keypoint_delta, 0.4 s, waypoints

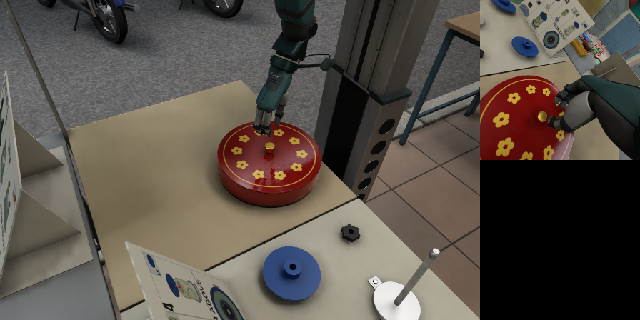R 81 544 671, 5 100 7, -64 8 -77, 28, tips 15 25 124, 24 68 126, 7 68 125. Base. Camera 701, 0 70 71, 100 -1 0

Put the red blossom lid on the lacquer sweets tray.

R500471500503499504497500497t500500500i500500499m500500500
